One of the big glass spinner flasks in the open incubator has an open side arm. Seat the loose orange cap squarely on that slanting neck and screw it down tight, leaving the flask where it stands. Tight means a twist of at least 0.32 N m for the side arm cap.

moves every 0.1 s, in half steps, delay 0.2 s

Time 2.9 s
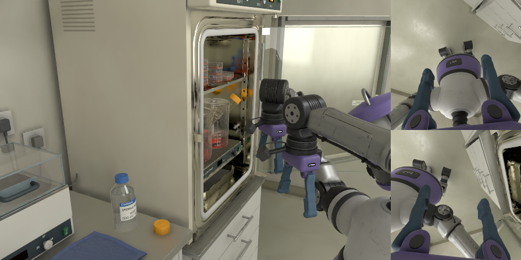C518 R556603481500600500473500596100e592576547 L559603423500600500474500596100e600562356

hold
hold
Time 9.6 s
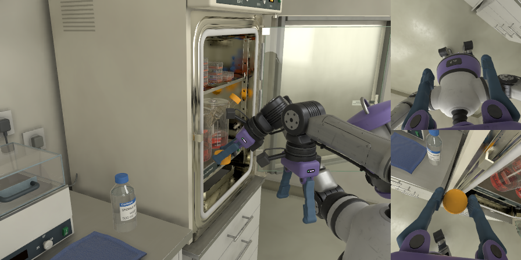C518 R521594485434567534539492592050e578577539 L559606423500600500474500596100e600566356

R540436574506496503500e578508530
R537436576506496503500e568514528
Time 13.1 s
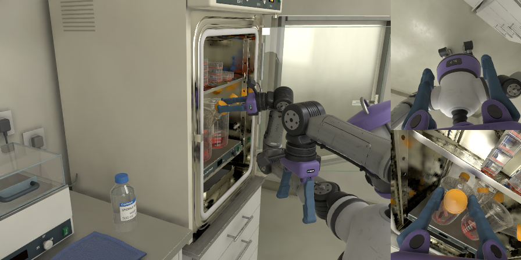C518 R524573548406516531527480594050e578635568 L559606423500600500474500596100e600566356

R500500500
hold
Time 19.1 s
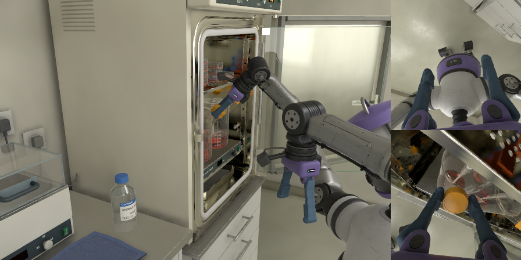C518 R521579550440573533531483594050e606593560 L559605423500600500474500596100e600566356

R498500502476528508500
R498500500478526510500
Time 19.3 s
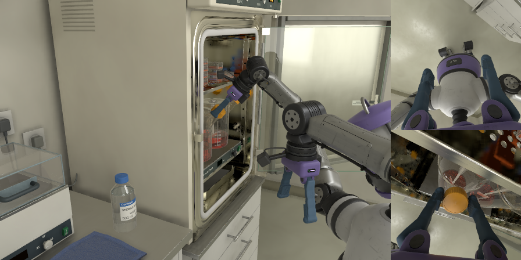C518 R521579551442575533541491591050e608591559 L559605423500600500474500596100e600566356

R498502500479526513500
R498500500479526513500
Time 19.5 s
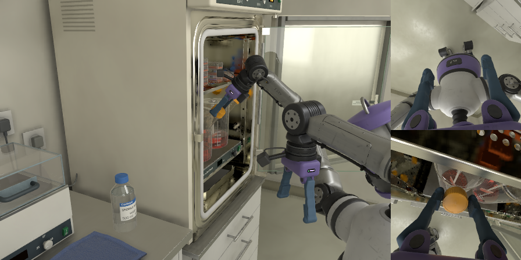C518 R521579551443576533550501586050e608590558 L559605423500600500474500596100e600566356

R498500502479526513500
R498500502475530514500
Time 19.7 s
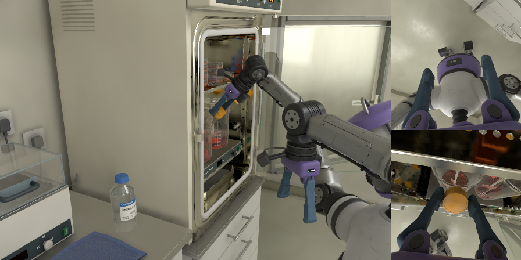C518 R521579550443575533559509580050e608589558 L559605423500600500474500596100e600566356

R500502500461548524500
R498502500448568531500
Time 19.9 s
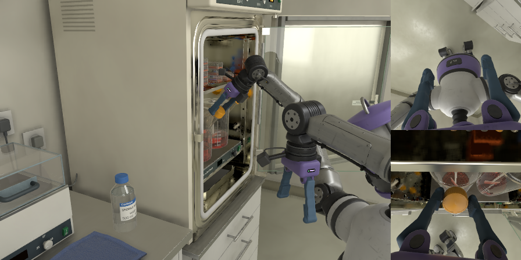C518 R521579551443576533566518573050e608589557 L559605423500600500474500596100e600566356

R498500500441578536500
R496500499438580538500
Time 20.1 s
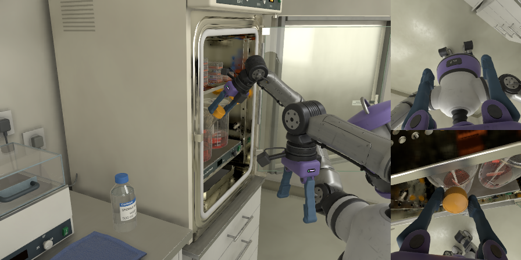C518 R521579551443575533577535553050e609589557 L559605423500600500474500596100e600566356

R498500502438580538500
R498500502438580538500
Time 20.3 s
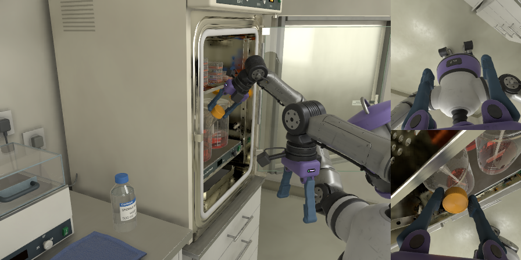C518 R521579550444576533583554518050e610588556 L559605423500600500474500596100e600566356

R498500502438580538500
R500500502438580538500e504500501
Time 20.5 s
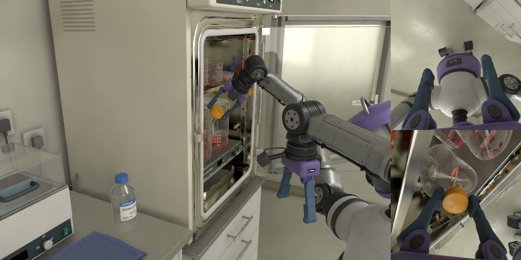C518 R521580551444576533574564480050e611587556 L559605423500600500474500596100e600566356

R500500502438580538500
R498500502439582536500
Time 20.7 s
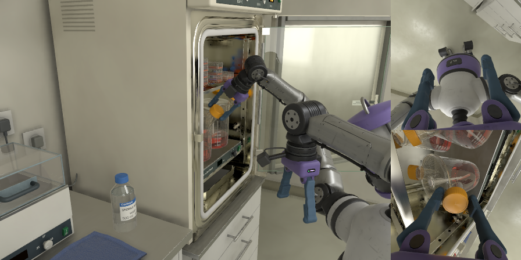C518 R521580551443576532554564445050e612586555 L559605423500600500474500596100e600566356

R498500502439582536500
R500500500439582536500
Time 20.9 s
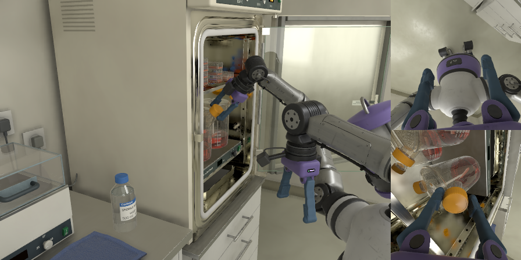C518 R521580551443575532525553419050e612586555 L559605423500600500474500596100e600566356

R500500502439582536500
R500500500441576532500e503498496
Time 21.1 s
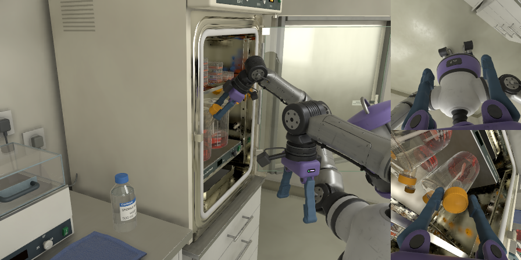C518 R520580551443575532491534406050e613585554 L559605423500600500474500596100e600566356

R498500500455558524500
R498500500471538517500
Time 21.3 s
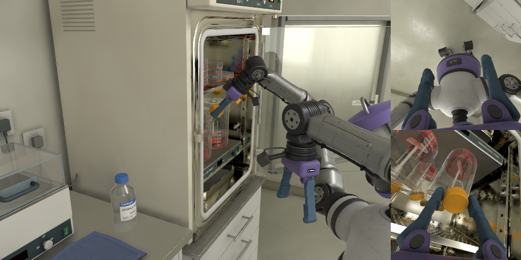C518 R521580551443575533460510409050e615584553 L559605423500600500474500596100e600566356

R500500500477528514500
R500500500479526513500e501504504
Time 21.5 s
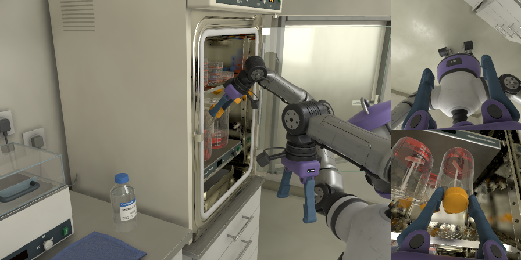C518 R520580551443576533443493418050e615584552 L559605423500600500474500596100e600566356

R498500500479526513500e492510511
R498500500475530514500e488512512
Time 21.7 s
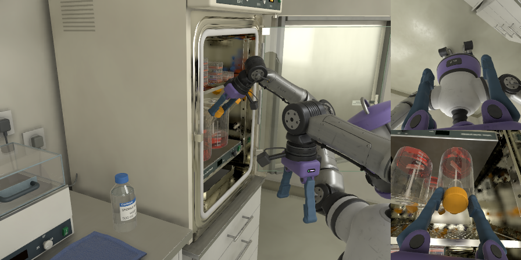C518 R521580551443575533435484425050e615583552 L559605423500600500474500596100e600566356

R498500502461548524500
R498500502448568531500
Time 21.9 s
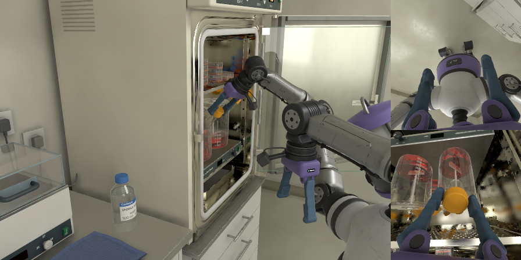C518 R521580551443575533429475434050e614584553 L559605423500600500474500596100e600566356

R498500500439578536500e507498497
R498500500441578536500e494510509
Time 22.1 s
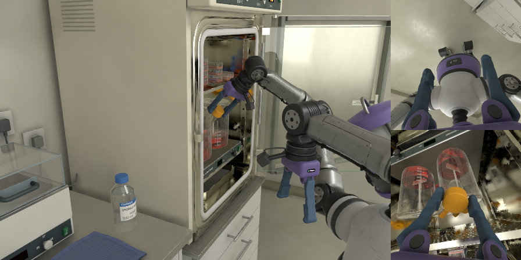C518 R521580551444576533420459456050e614584553 L559605423500600500474500596100e600566356

R498500502450564532500
R498500502463550524500
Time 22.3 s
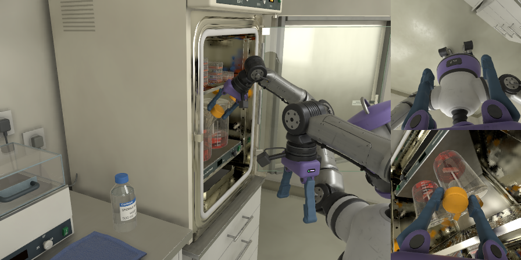C518 R521580551444576533418443492050e615583552 L559605423500600500474500596100e600566356

R498498502474536518500
R500498500481526513500
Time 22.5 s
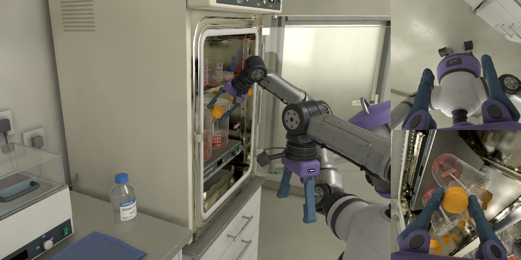C518 R520580551443576532426436520050e614584553 L559605423500600500474500596100e600566356

R500498502484522511500
R500500502486520512500
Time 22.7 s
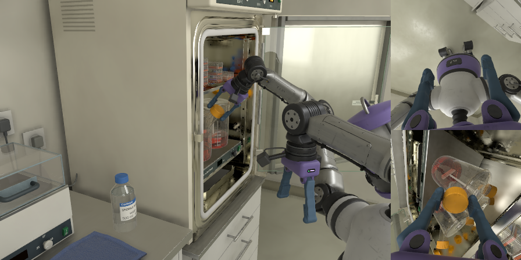C518 R520580551444576532433435535050e614584553 L559605423500600500474500596100e600566356

R500500500486520510500
R500500500486520510500
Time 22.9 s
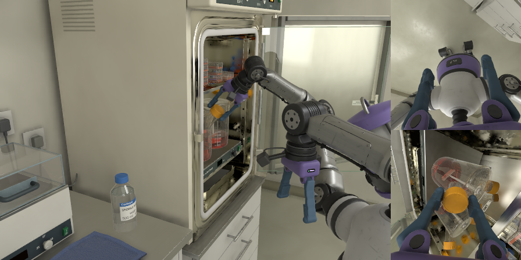C518 R520580551443576532438435544050e615583552 L559605423500600500474500596100e600566356

R500498502488516508500
R500500500502496498500
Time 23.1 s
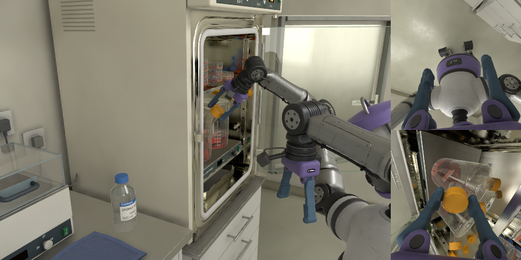C518 R520580551443576532444436552050e615583552 L559605423500600500474500596100e600566356

hold
hold
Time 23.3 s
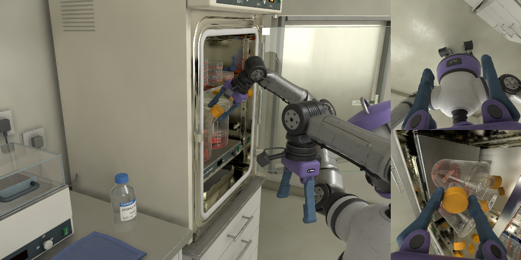C518 R520580551443576532447436556050e616583552 L559605423500600500474500596100e600566356

hold
hold
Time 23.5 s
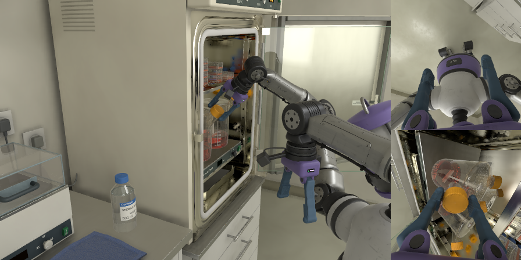C518 R520580551443576532445436553050e616583552 L559605423500600500474500596100e600566356

R500500498498506502500e495502503
R500500498493510505500e493506507
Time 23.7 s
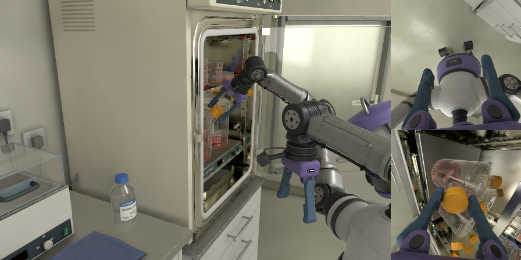C518 R520580551443576532445436553050e616583552 L559605423500600500474500596100e600566356

R500498500491512506500e493508507
R502498502487516506500
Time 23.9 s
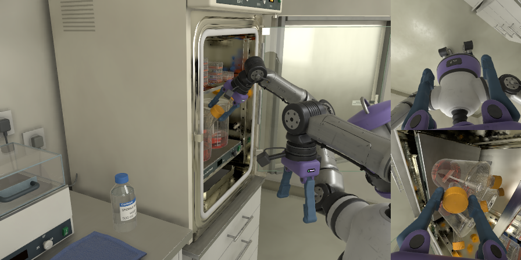C518 R520580551443576533446436554050e615583552 L559605423500600500474500596100e600566356

R502498500487516506500e495502503
R502500498489516506500
